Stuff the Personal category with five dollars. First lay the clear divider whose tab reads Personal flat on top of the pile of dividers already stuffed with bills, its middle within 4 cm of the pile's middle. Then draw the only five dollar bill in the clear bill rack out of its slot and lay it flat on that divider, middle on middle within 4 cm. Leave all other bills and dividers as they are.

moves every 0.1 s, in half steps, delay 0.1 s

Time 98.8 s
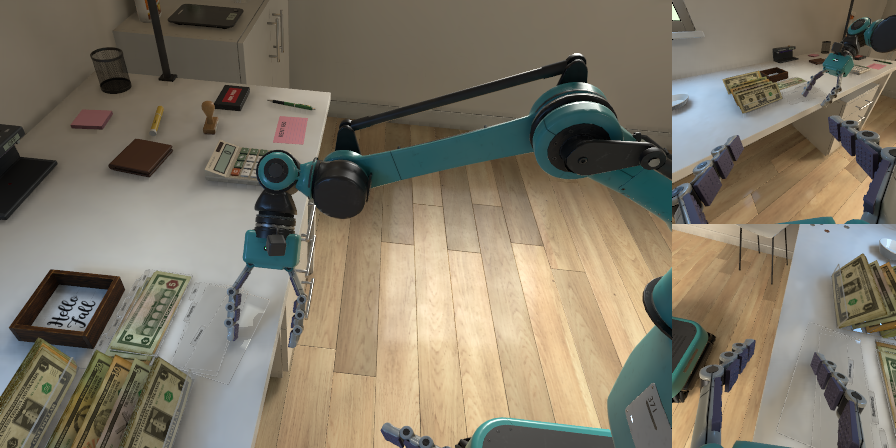C543 R478658350494571429400500509083e579576377 L510633289426534558556484581116e609534264

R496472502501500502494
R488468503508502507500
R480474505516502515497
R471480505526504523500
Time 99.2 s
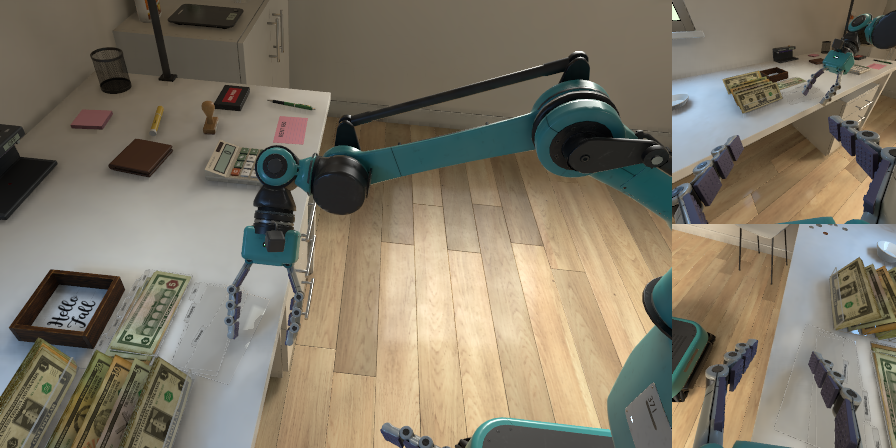C543 R477655350493571430400499509077e580575377 L510633289426534558556484581116e609534264

R465484506531504527497
R461486507534506530500
R460486508538506533496
R458488509539506535500
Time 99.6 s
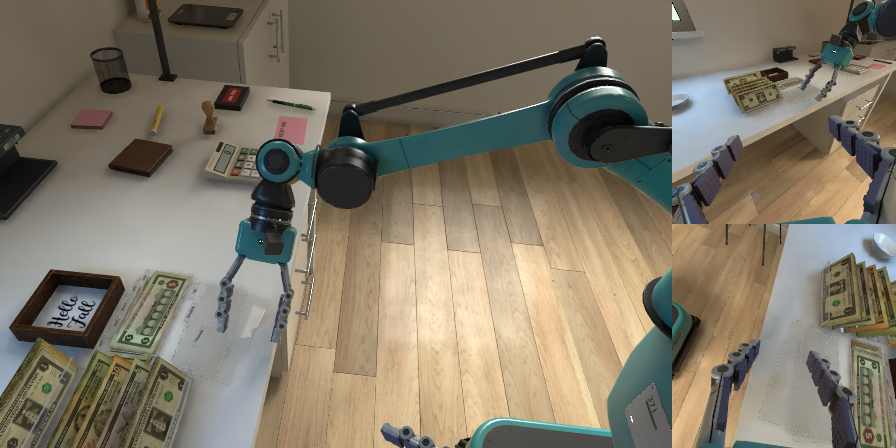C543 R472653351483579441402486510071e583569374 L510633289426534558556484581116e609534264

R458486509541506536497
R458486509541508536500
R458486509541508536500
R458488509540508536497
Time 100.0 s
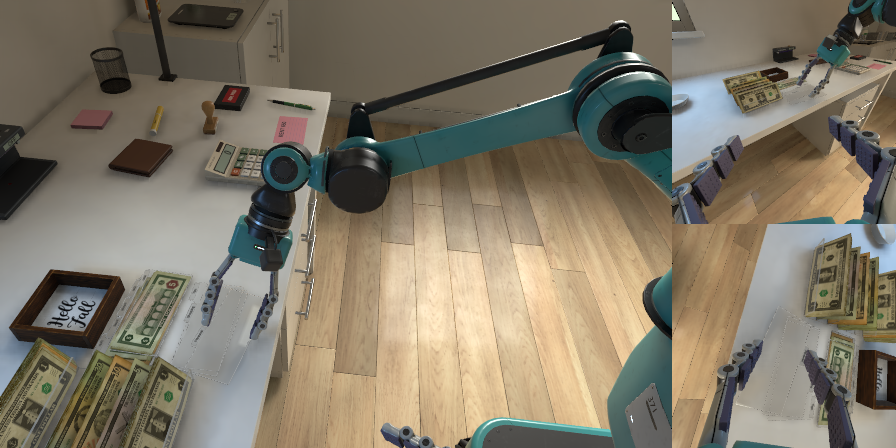C543 R465652352467585459406467508064e586562370 L510633289426534558556484581116e609534264

R459488511540506536495
R460488510539506535500
R462486509538506533500
R466486507534506530497
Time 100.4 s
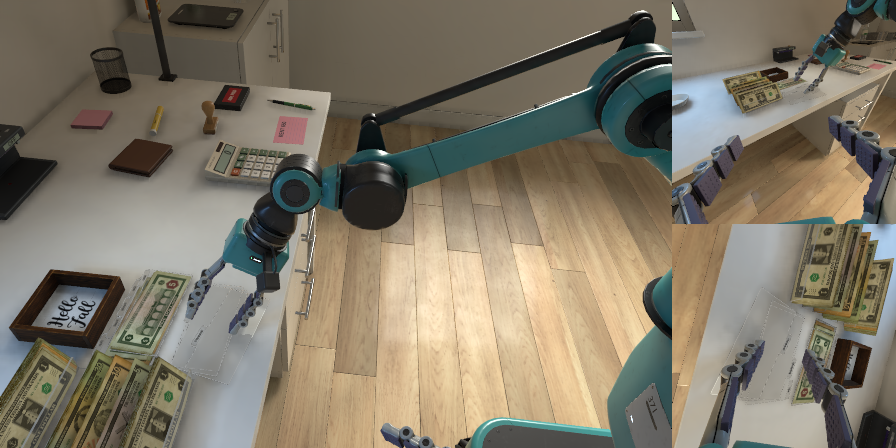C543 R459650354450584478414449502059e589558365 L510633289426534558556484581116e609534264

R469488506531506527500
R484500503521504521500
R498512501512502512500
R513518500
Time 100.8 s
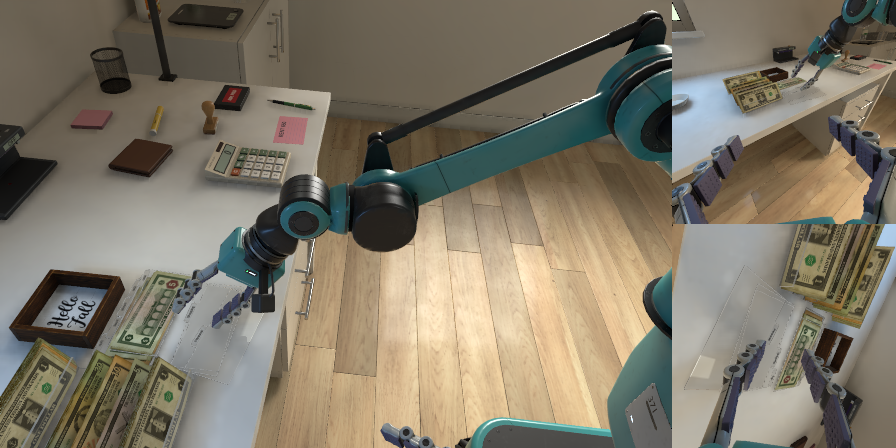C543 R454649354438578493422437495056e589557361 L510633289426534558556484581116e609534264

R523516498
R528512498
R530508499
R530506499
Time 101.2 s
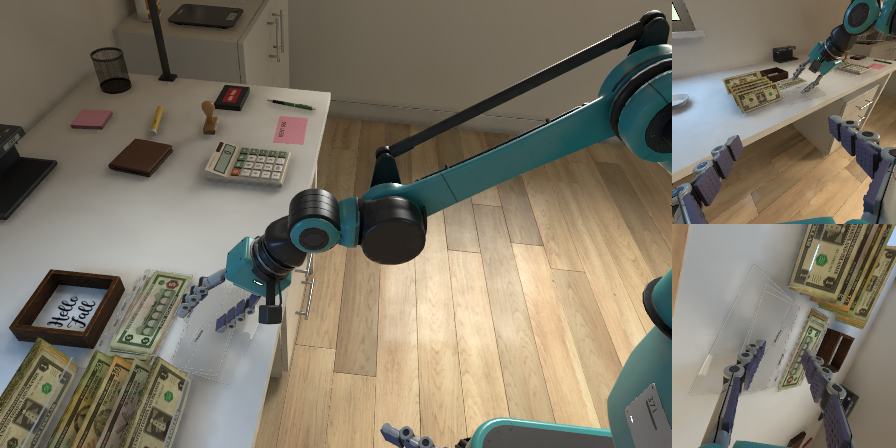C543 R456652354436576495424436494056e590556361 L510633289426534558556484581116e609534264

R529504500
R528500498
R528498498
R528498498
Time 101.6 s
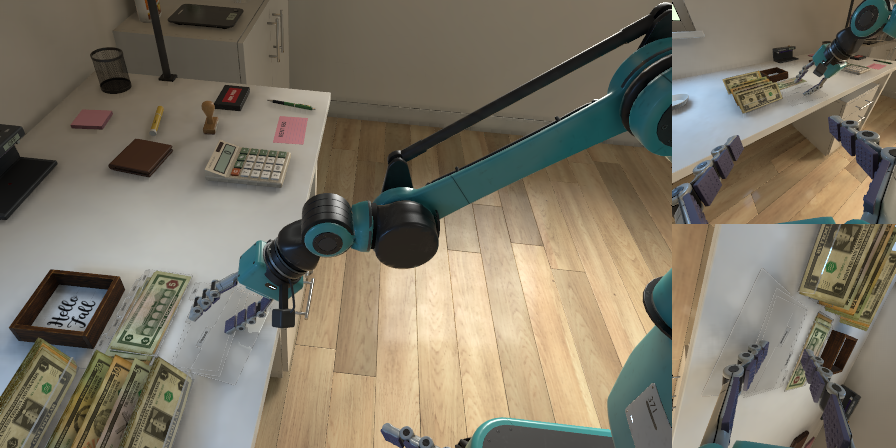C543 R460653354436576495424436494055e592554361 L510633289426534558556484581116e609534264

R528498498
R530498499
R532498498
R535498499
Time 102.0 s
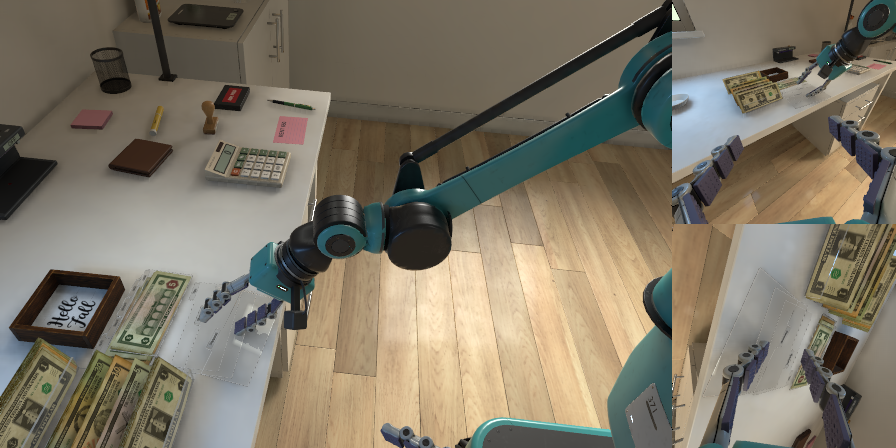C543 R465653353436577495424436494055e594551360 L510633289426534558556484581116e609534264

R535498499
R535496499
R532498498
R528498498
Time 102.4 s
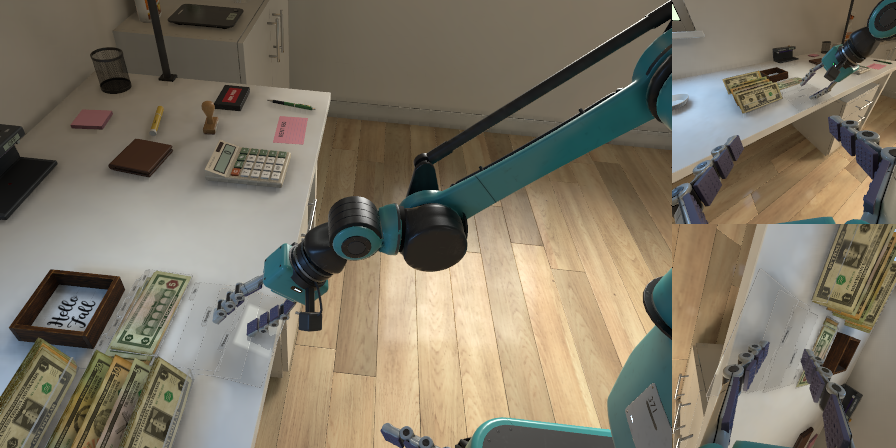C543 R469653353436576495424436494055e596549360 L510633289426534558556484581116e609534264

R521498499
hold
hold
hold
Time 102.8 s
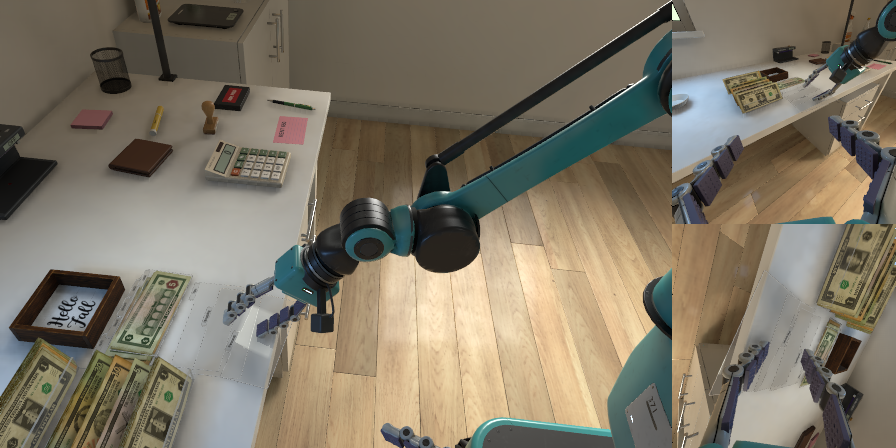C543 R473654353436577495424436494055e598547360 L510633289426534558556484581116e609534264

hold
R511496499
R517494498
R521482499
R521470499498502501500
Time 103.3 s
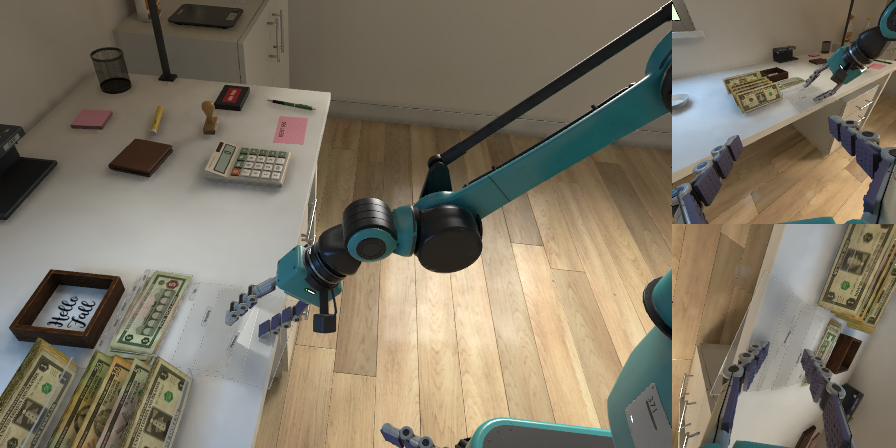C543 R474654353436577495424436494055e599547360 L510633289426534558556484581116e609534264

R538472502494512501500
R562482504486522502500
R580496506479530501500
R584506509477532502500
